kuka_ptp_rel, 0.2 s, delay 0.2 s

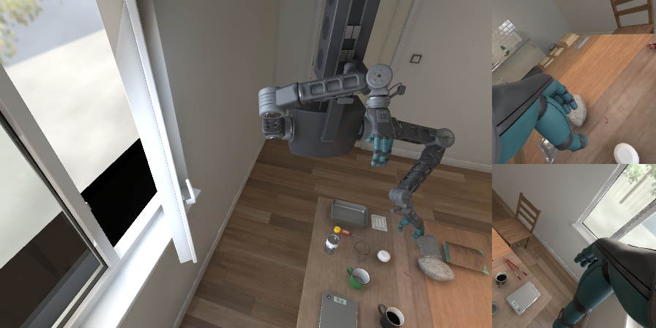R joints 140 13 -89 77 -78 97 -115, 458 29 893, 0 0 -100, 100 0 0, 96, tips 15 -12 123, 21 106 124, 4 106 125, -13 107 122. L joints -8 83 -33 130 17 -77 115, 354 424 279, 1 2 -100, -62 -78 -2, 48, tips 15 -16 125, 21 -78 125, 4 -79 126, -13 -79 122. Torso joints 663. Camera 1129 -389 1435, -75 0 -67, 0 100 0

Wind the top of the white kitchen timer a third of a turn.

L: PTP_REL {A1 -0.95, A2 -6.56, A3 -3.10, A4 -5.20, A5 -6.31, A6 2.01, A7 -0.53}
L: GRIP(47.6)
